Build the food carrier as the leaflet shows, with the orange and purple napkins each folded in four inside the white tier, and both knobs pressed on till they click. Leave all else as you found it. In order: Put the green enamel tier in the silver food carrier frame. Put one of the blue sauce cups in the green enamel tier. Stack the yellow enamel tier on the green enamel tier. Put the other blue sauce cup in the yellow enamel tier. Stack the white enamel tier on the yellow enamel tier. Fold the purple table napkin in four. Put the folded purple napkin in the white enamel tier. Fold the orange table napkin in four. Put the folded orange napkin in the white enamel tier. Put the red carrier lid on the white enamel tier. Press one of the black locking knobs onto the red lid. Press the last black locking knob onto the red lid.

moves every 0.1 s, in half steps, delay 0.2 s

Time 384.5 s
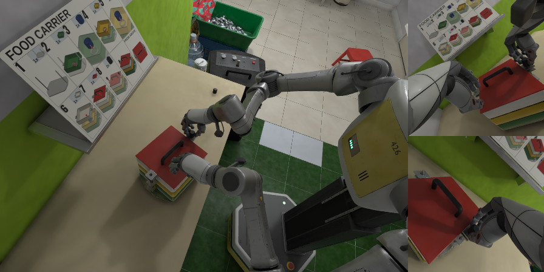C556 R514705382498600502406498533014t516535634i527564636m507565635r489559632e596679437 L508689333474595515582530452029t515472634i525427635m507427636r489426631e576677237

R500526500t505545475
R502526501t507546474i495471486m500485493
R502526501t507546474
Rt507546474
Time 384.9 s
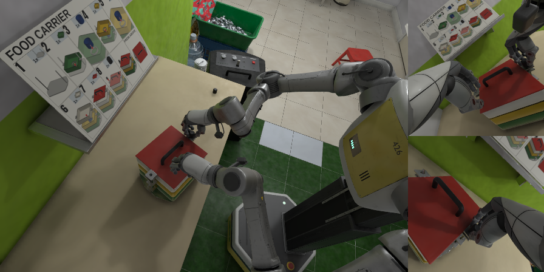C556 R514705382497600502406497533012t516536633i525564635m505564635r489558632e597680437 L509689333474595515582530452029t515472634i525427635m507427636r489426631e576677237

Rt506546474
Rt506546474
R502520501t506546474
R502510501t506546474
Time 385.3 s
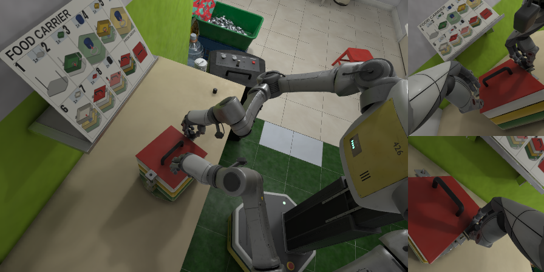C556 R514706382497600502406497533012t516536633i526564635m505564635r489558632e596680437 L509689333474595515582530452029t515472634i525427635m507427636r489426631e576677237

R502500501t506545474
R502494501501502498500t506546474
R502492501t507546474
Rt507546474
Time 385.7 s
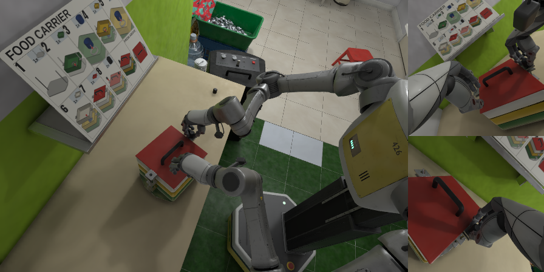C556 R514705382498600502406498533012t516536633i526564636m505564635r489558632e596680437 L508689333474595515582530452029t515472634i525427635m507427636r489426631e576677237

R502492501t507546474
Rt507546474
Rt507546474
Rt503526490i497485494m501492497
Rt500501500i500499500m500499500
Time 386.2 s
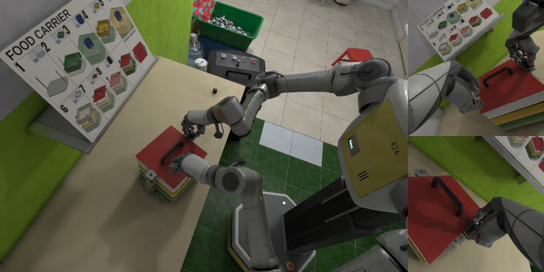C556 R514705382498600502406498534013t516536634i526564636m505564635r489558632e596680437 L508689333474595515582530452029t515472634i525427635m507427636r489426631e576677236

Rt500499500i500501500m500501500r500501500
hold
R503494499t500501499i500501499m500501499r500502500
Rm500501499r500502500
Rt500497499i500504499m500505499r500506500
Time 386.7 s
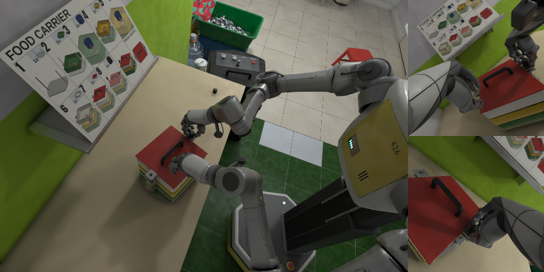C556 R514704382498600502406498534018t516532634i526567636m505566635r489559632e596680437 L508689333474595515582530452029t515472634i525427635m507427636r489426631e576677236

Rt499494500i499508500m500509500r500510500
Rt499492500i499509500m501509501r500510499
Rt499496501i499505501m501505501r500511500
Ri499501500m501501500
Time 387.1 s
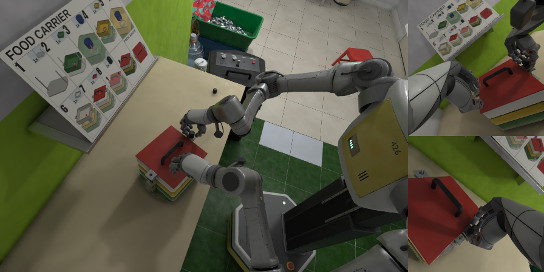C556 R514704382499600502406498534031t515527634i525574635m505575635r489569631e596680437 L508689333474595515582530452029t515472634i525427635m507427636r489426631e576677236

Rm501499500
R503484502t500498500i500503500m501502500r500504500 L517504498500496500500
R503456506i500503500e483478509 L540516498500488500500
R507446527 L563530495500480500500
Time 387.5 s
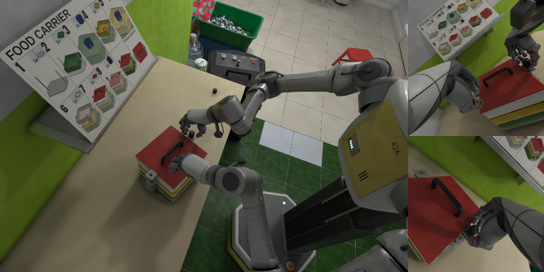C556 R514703382499600502406498534035t514525634i525576635m507576635r489576632e596679437 L509690333474595515583530453029t515472634i525427635m507427636r489426631e577678237

R517462563 L582540494499472502500
R525490588 L592546493499468502500
R531516599 L594548494500466500500e564560530
R532532597 L585546493498470499500
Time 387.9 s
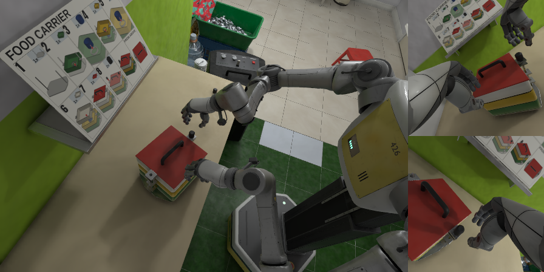C556 R517696394498600502406498534039t514523634i525578635m507578635r489578631e600675447 L525698331471595510590531470029t515472634i525426635m507427636r489426631e588691241

R530538596 L570544494498474499500
R531538594e576486560 L553536496498480499500
R531536594500500500500 L536526498498486499500
R533536595 L522516499498492499500
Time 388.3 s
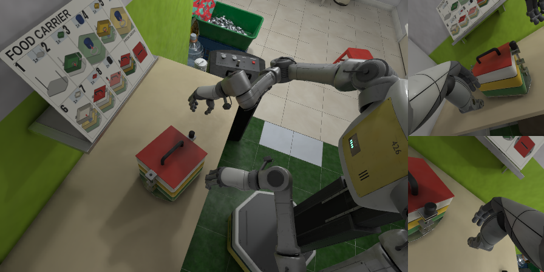C556 R524704416499600502406498534039t514523634i525578635m507578635r489578631e617673461 L541707330469595504594531488029t515472634i525427635m507427636r489426631e601701246

R533536595498500499500
R531534594
R532534592
R534538593
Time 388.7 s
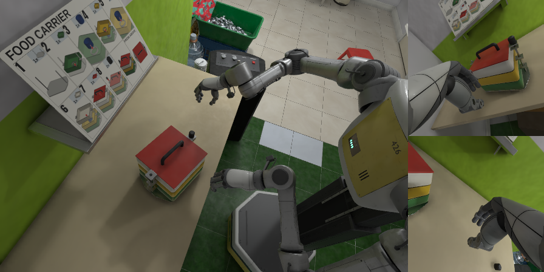C556 R531712438499600501406499533039t514523634i525578635m507578635r489578631e634669470 L543709331470595503595531491029t515472634i525427635m507427636r489426631e603703248

R535540592e555474525
R534542589
R536544590
R534544589500500500500
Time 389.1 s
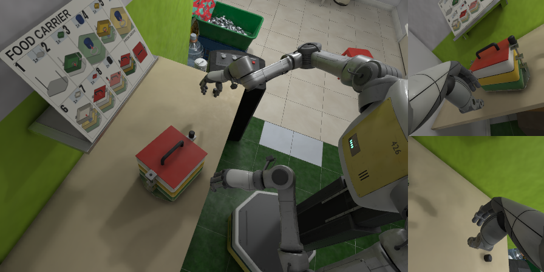C556 R538722458499600501406499533039t514523634i525578635m507578635r489578631e647664476 L543709330470595502595530491029t515472634i525427635m507427636r489426631e603703248

R535546587
R534540582
R531536571
R524528555500502500500
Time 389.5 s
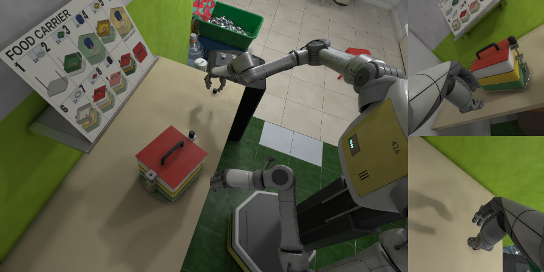C556 R545732478500600500406500533039t514523634i525578635m507578635r489578631e656660478 L543709330470595502595530491029t515472634i525427635m507427636r489426631e603703248

R514518536
R508508518
hold
hold
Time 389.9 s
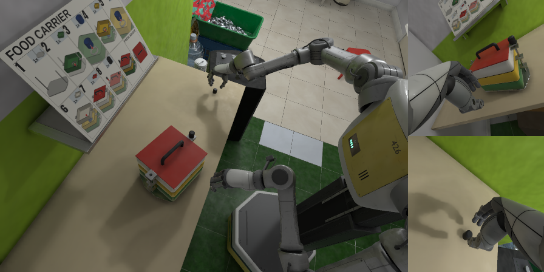C556 R549737487500600500406500534039t514523634i525578635m507578635r489578631e657660478 L543709330470595502595530491029t515472634i525427635m507427636r489426631e603703248

hold
hold
hold
L501500498
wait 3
R503522499500498500500
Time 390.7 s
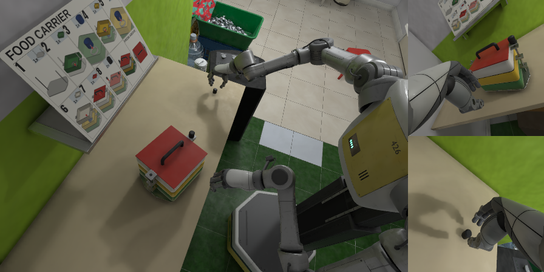C556 R549737487500600500406500534039t514523634i525578635m507578635r489578631e658660478 L543709330470595502595530491029t515472634i525427635m507427636r489426631e603703248

R503546499
R501544498
R499530497
R502514497
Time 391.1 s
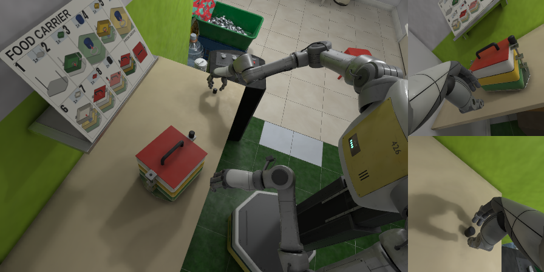C556 R549745488500600500406500533039t514523634i525578635m507578635r489578631e656665476 L543709331470595502595530491029t515472634i525427635m507427636r489426631e603703248

hold
hold
Rt500503500i500498500m500498500r500498500
Rt501506500i500495500m500495500r500495500
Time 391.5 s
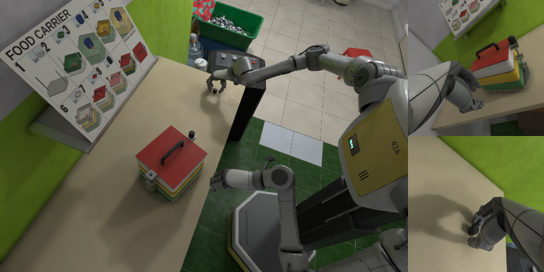C556 R549747487500600500406500533039t514523634i525578635m507578635r489578631e656666475 L543709330470595502595530491029t515472634i525427635m507427636r489426631e603703248

Rt501506500r500495500
Rt501505500i500495500m500495500r500495500
Rt501504500i500495500m500495500r500495500
Rt501504500i500495500m500495500r500495500
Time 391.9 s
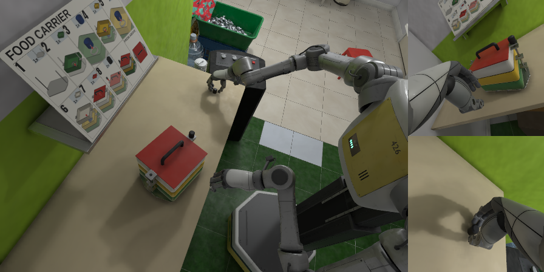C556 R549747487500600500406500533028t515529634i525573635m507573635r489573631e656666475 L543709330470595502595530491029t515472634i525427635m507427636r489426631e603703248

R501498498t501504500i500495500m500495500r500495500
Rt501504500i500495500m500495500r500495500
Rt500499500i500499500m500494500r500495500
Rt500505498i500498499m500499499r500495500
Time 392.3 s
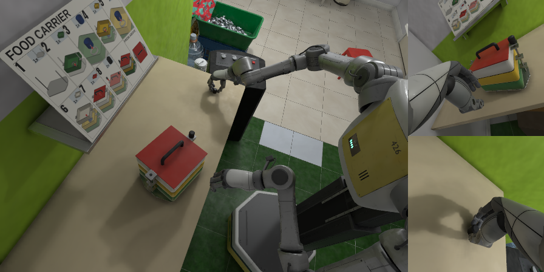C556 R549747487500600500406500533019t515532635i525567636m507567636r489566631e656666475 L543709330470595502595530491029t515472634i525427635m507427636r489426631e603703248

Rt501512496i499495498m500499498
Rt502515496i499494498
R501494498t501510498i499495499m499498499
R501482498t500508498i499494498m499497499
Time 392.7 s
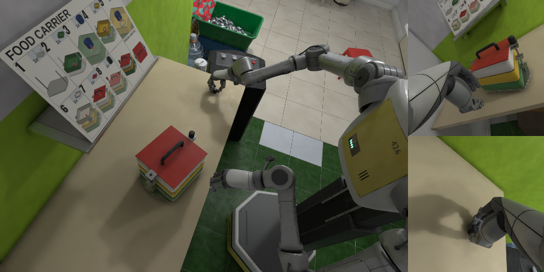C556 R549747487500600500406500533018t516534634i525567635m507568635r489562631e656666475 L543709330470595502595530491029t515472634i525427635m507427636r489426631e603703248

R503468499t500508498
R504460498t500508498
R502460497t500508498e496468514
R501468498t500508498e496474511
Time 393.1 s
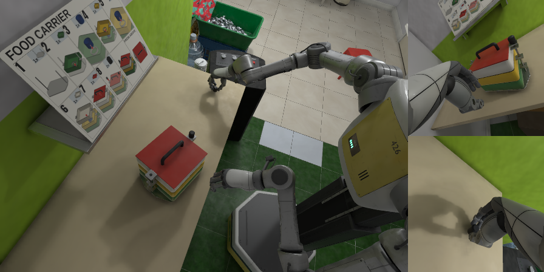C556 R549741488500600500406500533018t516534634i525567635m506567635r489562631e657663477 L543709330470595502595530491029t515472634i525427635m507427636r489426631e603703248

R501478498t500509498
Rt500509498
R501494498t500509497
Rt500509497
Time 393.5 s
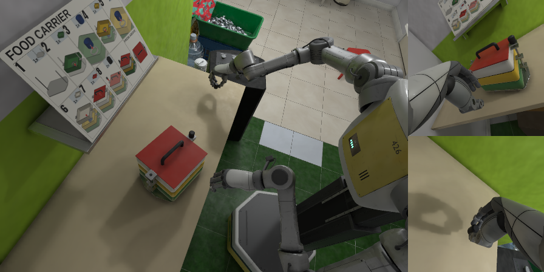C556 R549737488500600500406500533018t516534634i524567635m506567635r489562631e657659479 L543709330470595502595530491029t515472634i525427635m507427636r489426631e603702248

Rt500509497
R501496494t500508498
R490486473t500508498
R478474450501498498500t499508498
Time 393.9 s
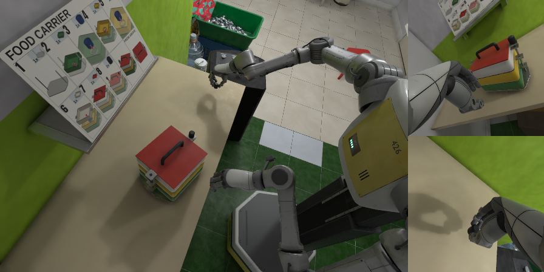C556 R548737487500600500406500533018t516534634i524567635m506567635r489562631e657659479 L543709330470595502595530491029t515472634i525427635m507427636r489426631e603702248

R466464430t499509498
R458458416500498500500t499510497
R454456411t500512497i499493498m500497499
R457456411500496500500t500513497i499492498m500496499
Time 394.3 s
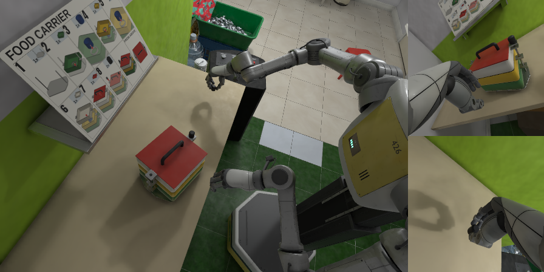C556 R541730473500600500405500532018t516534634i524567635m506567635r489562631e652661477 L543709330470595502595530491029t515472634i525427635m507427636r489426631e603702248

R458456413t499513497
R456456412500496500500t499513496i499491497
R457456411t499512496e436514479
R460458410500496500500t499512496e434512478
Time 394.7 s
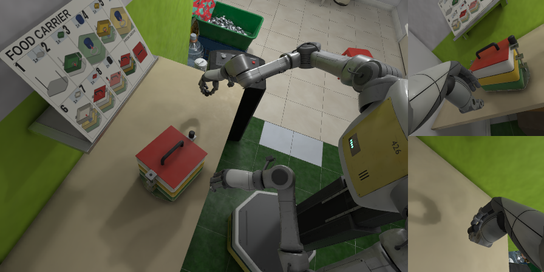C556 R531721454500600500404500530017t516534634i524568635m506567635r489562631e640666474 L543709330470595502595530491029t515472634i525427635m507427636r489426631e603702248

R461458408t499513496e433514473
R461458408499496502500t499513496e429514466
R461458408500494500500t499513496
R461458408500494500500t499513496
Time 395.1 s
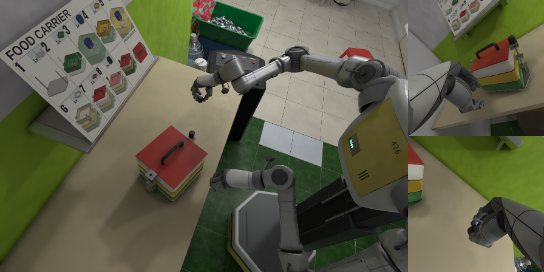C556 R522712435500600501404500527017t516534634i525567635m506567635r489562631e626668468 L543709330470595502595530491029t515472634i525427635m507427636r489426631e603702248

R461458411t499513496
R462460409500496500500t499513496
R461458408500494500500t498513496
R461458408t498513496
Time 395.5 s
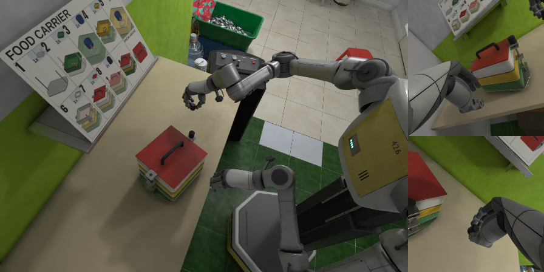C556 R513704415500600501403500524017t516534634i525567635m506567635r489562631e609670458 L543709330470595502595530491029t515472634i525427635m507427636r489426631e603702248

R462458409501496503500t498513496e424490443
R462460409501496503500t498513496e427484442
R461458408500496500500t498513496
R462458409500494500500t498513496
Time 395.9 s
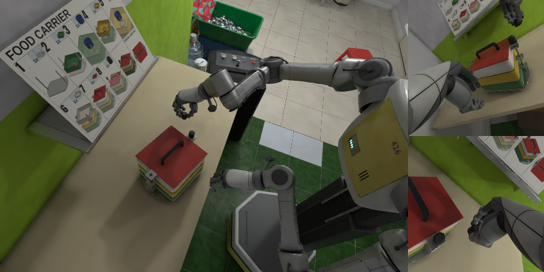C556 R502694392500600501402500520017t516534634i525567635m506567635r489562631e593669446 L543709330470595502595530491029t515472634i525427635m507427636r489426631e603702248

R462458409t498513496i499492498
R461460411499496502500t498513496
R461462408499496502500t498512496
R462468409502496501500t498512496
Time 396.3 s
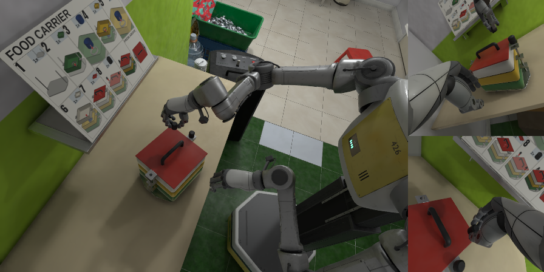C556 R494686375500600501402500517017t516534634i525567635m506567635r489562631e579664430 L543709330470595502595530491029t515472634i525427635m507427636r489426631e603702248

R463488407502496501500t497512496e454472423
R465512408499496502500t497512496
R468540415t497512496
R472558424499498502500t497512497
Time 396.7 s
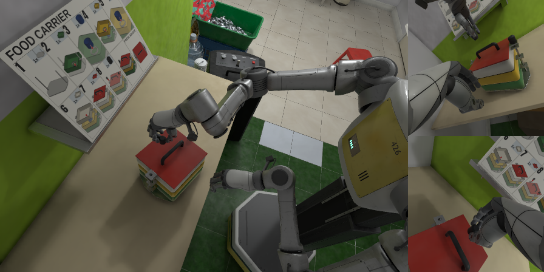C556 R485684354500600502401500514017t516534634i525567636m506567635r489562631e569659413 L543709330470595502595530491029t515472634i525427635m507427636r489426631e603703248

R479558437t497512497
R483550449t497512497m501496498
R490536465t497512496
R496522479t497512496
